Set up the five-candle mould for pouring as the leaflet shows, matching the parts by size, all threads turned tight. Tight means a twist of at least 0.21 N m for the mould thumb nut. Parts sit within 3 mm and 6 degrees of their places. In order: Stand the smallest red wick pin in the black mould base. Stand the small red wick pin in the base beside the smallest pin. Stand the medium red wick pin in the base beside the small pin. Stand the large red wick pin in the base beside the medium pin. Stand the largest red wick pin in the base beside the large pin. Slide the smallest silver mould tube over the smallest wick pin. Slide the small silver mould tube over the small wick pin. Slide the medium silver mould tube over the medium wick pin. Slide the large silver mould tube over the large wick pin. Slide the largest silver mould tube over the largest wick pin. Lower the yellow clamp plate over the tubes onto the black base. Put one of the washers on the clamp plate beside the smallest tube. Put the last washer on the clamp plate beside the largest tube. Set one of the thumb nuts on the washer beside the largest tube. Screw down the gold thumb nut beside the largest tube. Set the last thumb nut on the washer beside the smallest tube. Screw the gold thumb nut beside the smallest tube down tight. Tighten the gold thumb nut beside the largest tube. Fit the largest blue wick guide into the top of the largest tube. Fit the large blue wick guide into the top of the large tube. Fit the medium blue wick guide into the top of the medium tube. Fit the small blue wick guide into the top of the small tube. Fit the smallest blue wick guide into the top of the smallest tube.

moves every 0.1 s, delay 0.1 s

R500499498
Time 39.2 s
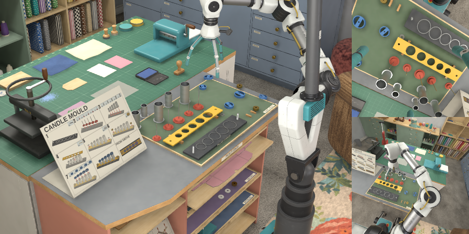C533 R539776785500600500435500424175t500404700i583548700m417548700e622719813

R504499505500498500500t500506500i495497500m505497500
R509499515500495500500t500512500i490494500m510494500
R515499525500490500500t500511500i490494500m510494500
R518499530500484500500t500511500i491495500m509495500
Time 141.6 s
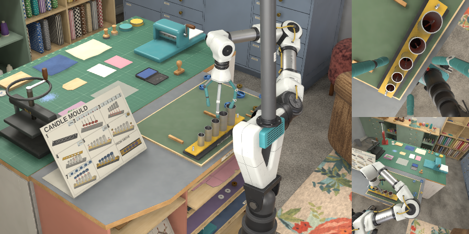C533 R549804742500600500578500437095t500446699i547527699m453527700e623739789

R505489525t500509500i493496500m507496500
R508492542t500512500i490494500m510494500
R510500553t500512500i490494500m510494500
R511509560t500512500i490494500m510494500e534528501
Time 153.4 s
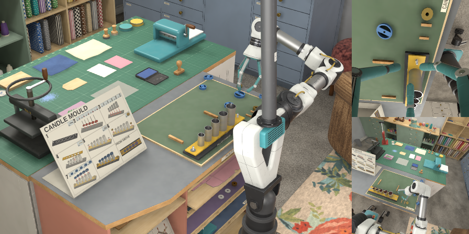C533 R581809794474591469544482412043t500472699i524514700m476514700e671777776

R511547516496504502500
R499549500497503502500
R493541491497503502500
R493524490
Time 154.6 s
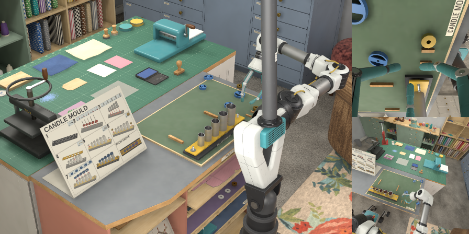C533 R586829800469588464539477411043t500472699i524514700m476514700e678780772

B479453501
B476447500
B475445500
B476448501
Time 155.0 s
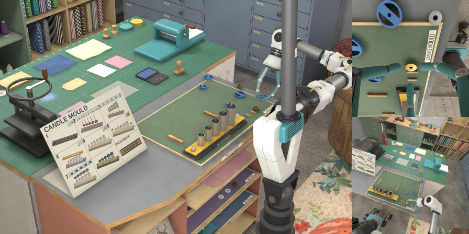C533 R608829811469587463539477411043t500472699i524514700m476514700e696780780

B478453501
B482461500
B487471500
B492483500
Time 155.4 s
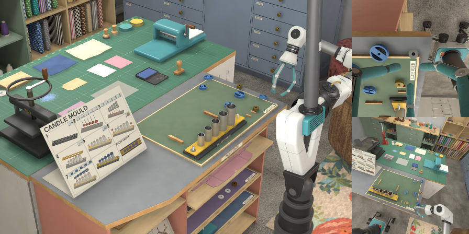C533 R627830821468587463540477411043t500472699i524514700m476514700e716780790

hold
hold
hold
hold
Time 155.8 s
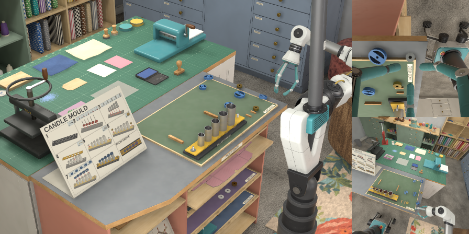C533 R628829821469588463539477411043t500472699i524514700m476514700e720780792

hold
hold
hold
hold
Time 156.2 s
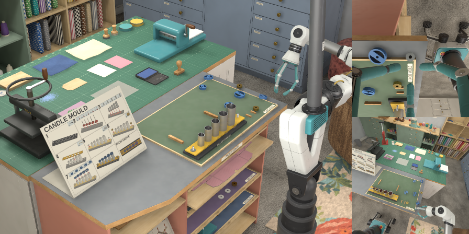C533 R629829821469588463540477411043t500472699i524514700m476514700e720780792

hold
hold
R501506499
R501514499
R502519500
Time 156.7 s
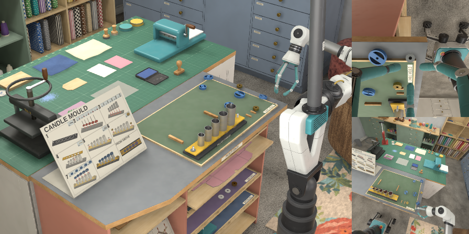C533 R629831821469588463540477411043t500472699i524514700m476514700e720780792

R501518500
R501512499
hold
hold
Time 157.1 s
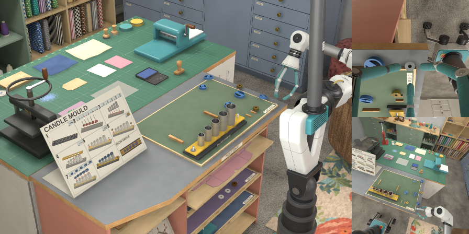C533 R629837822469587463539477411043t500472699i524514700m476514700e721781792

hold
hold
hold
R500498500
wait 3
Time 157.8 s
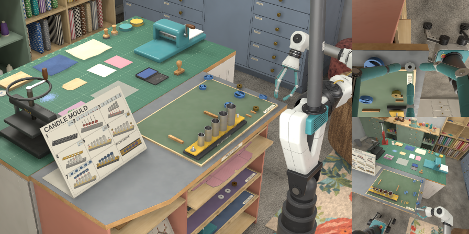C533 R629837822469588463539477411043t500472699i524514700m476514700e721781791

R497507496500500498500t500503500i497498500m503499500
R495514494500499496500t500505500i495497500m505497500
R493518493t500505500i495497500
R494515495500500498500t500501500i498499500m501499500
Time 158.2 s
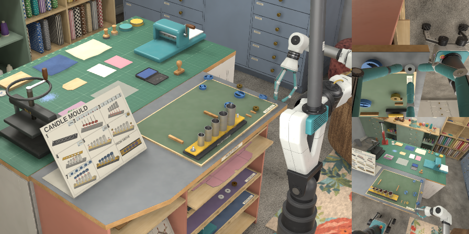C533 R628840821471588463539476411034t500476699i520511700m480512700e720780792

R497509496t500505499i493496498m506496498
Rt500502500i499500500m502499500
Rt500503500i496498499m504498499
Rt500499501i502501501m498501501
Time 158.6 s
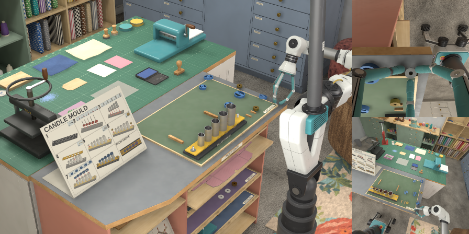C533 R627843820472589463539475411024t500481699i515509699m484509699e719780793

hold
Rt500501501i499499501m501500501
R500499498t500504500i496498500m504498500
R500499497i495497500
Rt500505500i495497500m504497500
Rt500504500i495497500m504498500
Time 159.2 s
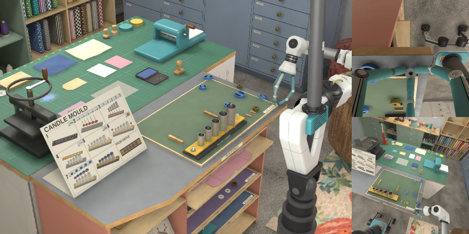C533 R627843820472589463539475411018t500485699i513507700m486508699e719780793

Rt500504500i495497500m504498500
Rt500504500i495497500m505498500
Rt500504500i499500499m501500500
Rt500502499i494497497m504498498
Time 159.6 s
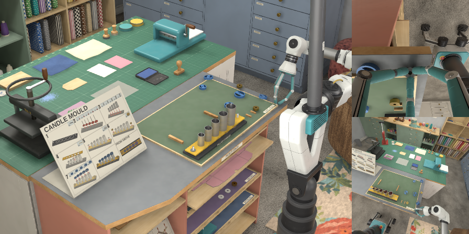C533 R627843820472588463539475411011t500489700i510505701m489506700e719780793

R501497499t500506497i489494495m509495496
R500493499m510494496
R495483496502498500500
R485473489505495500500i488494496
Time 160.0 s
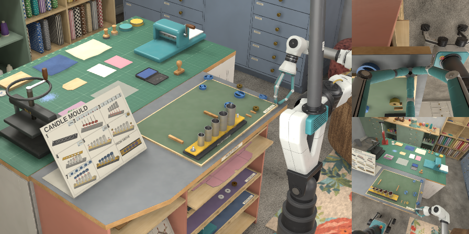C533 R627842820472588463539475411011t500489699i510505700m489507700e719780793

R470470476509490499500
R458473465512485498500
R450478457514483498500
R447481454515482498500
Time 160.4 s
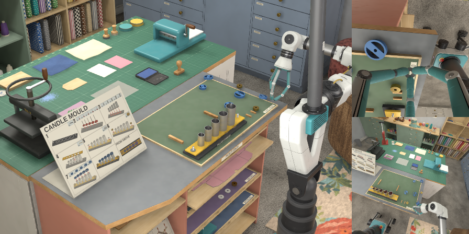C533 R619834814476592468547482414011t500489699i510505700m489506700e715778797

R446483453514481497500e453480530
R446484452513481496500e444475531
R446484453513481496500e435470529
R447484453513481495500e428468525
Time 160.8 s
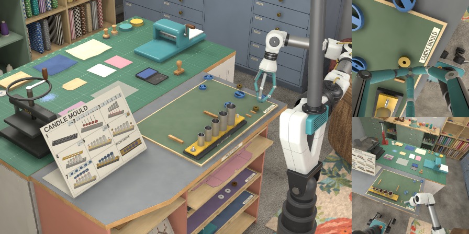C533 R601829799486597480565494425011t500489699i510505700m489506700e699771807

R447486453512481495500e420467519
R448491453511481494500
R457502461509484495500
R468511470507487496500
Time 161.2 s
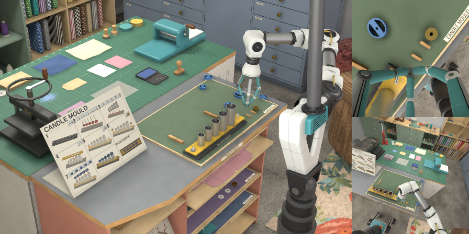C533 R583824785496600493581499441011t500489699i510505700m489506700e670759815

R483512483504492498500
R493507492
hold
hold
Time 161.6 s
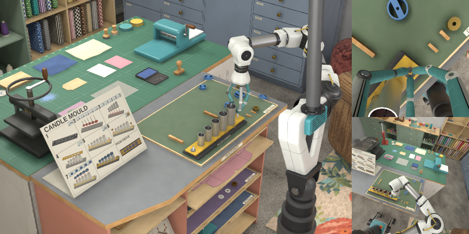C533 R575828778501600499587499451011t500489699i510505700m489506700e654756816

hold
R500500498
R500502497501500500500
R500504498
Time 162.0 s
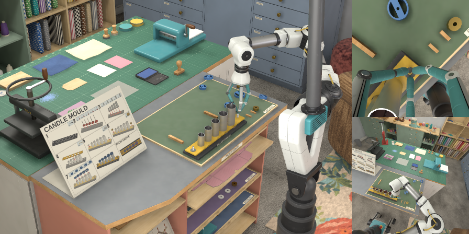C533 R575828778500600499587500451011t500489699i510505700m489506700e655756816

R500507498
R500509498
R500512498
R500512499
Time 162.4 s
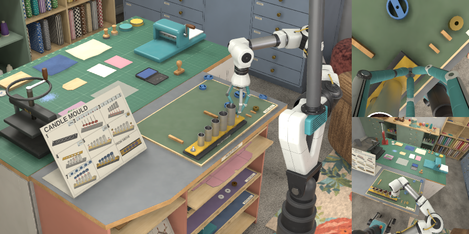C533 R575831777500600500587500451011t500489699i510505700m489506700e654757816

R500510499
hold
R500502498
hold
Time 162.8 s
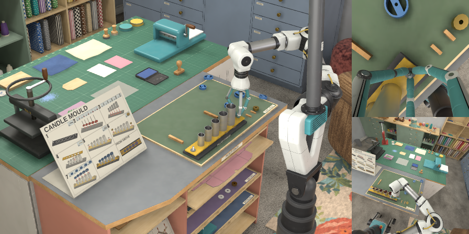C533 R575835777500600500587500451011t500489699i510505700m489506700e654759817

hold
hold
Ri489494495m509495496
Rt500500499i496498497m503498498
Rt500489500i508505499m493504499
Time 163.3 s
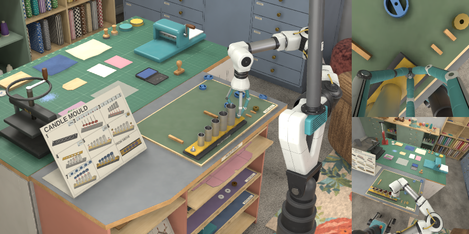C533 R575835777500600500587500451011t500489699i510505700m489506699e654759817

R501497499t500481501i516510500m485509501
R502487501500499500500t500483501i517510501m485509501
R506477504500497500500
R516475515500493500500i503502500e527497499
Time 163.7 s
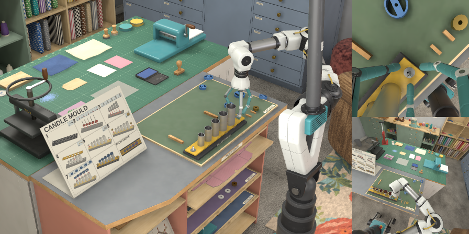C533 R575833778500600500588500452047t500470700i526514700m474515700e654758816

R527482527500489500500e543502498
R536494536500486500500
R539503539500485500500
R539507540500485500500
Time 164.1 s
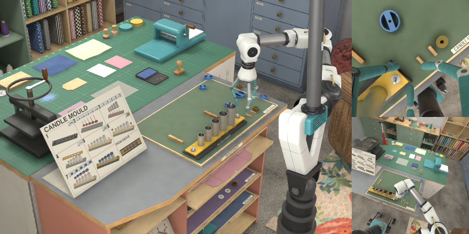C533 R584828787500600499593500464049t500469700i527515700m473515699e666758816

R538508539501485500500
R533507533501487500500
R527506526501490499500
R516503515501494499500
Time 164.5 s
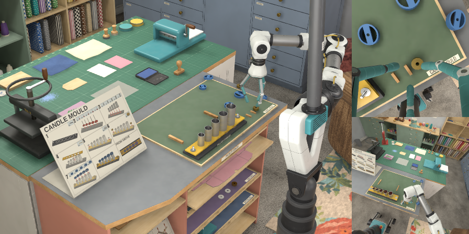C533 R597831801499600500598501480049t500469700i527515700m473515699e684765813

hold
hold
R500499499500500500500
hold
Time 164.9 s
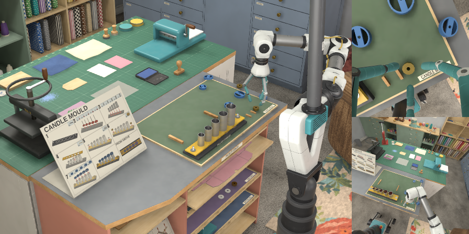C533 R600832804500600500599500484049t500469700i527515700m473515699e688767812

hold
R499510497500495500500t500503500i497499500m502499500
R498520497500491500500t500505500i495498500m504498500
R498525496500491500500t500505500i495497500m504498500
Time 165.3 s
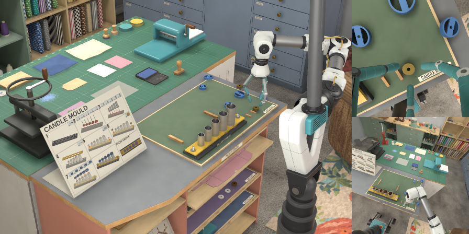C533 R600833804500600500599500487046t500471700i525515700m474515699e688767812

R498521497t500504500i496498500m504498500
R499512497t500504499i495497499m505497499e500501500
Rt500501500i499499500m501499500
Rm500500501
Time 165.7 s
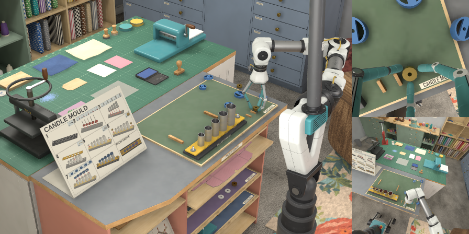C533 R599841803500600500600500493033t500477699i519511699m480512699e687769812

hold
R500499499
Rt500503500i497499500m503498499
Rt500505500i496498500m506497499
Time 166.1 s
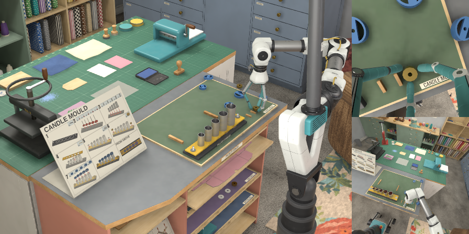C533 R599841803500600500600500493035t500476699i520511700m479512700e687768812

Rt500505500i496497500
Rt500505500i497498500m504498500
Rt500504498i494497498m505497498
Rt500508497i489494496m511493496
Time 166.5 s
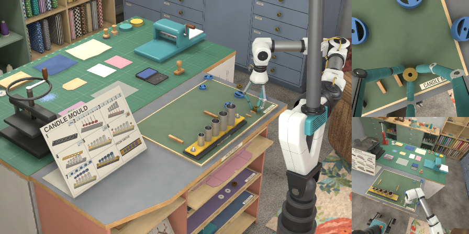C533 R599841803500600500600500493026t500481700i516509700m483510700e687768812

Rt500511496i485492494m515491494
R500496498t500510497
R499492498
R496483494500499500500i487493495
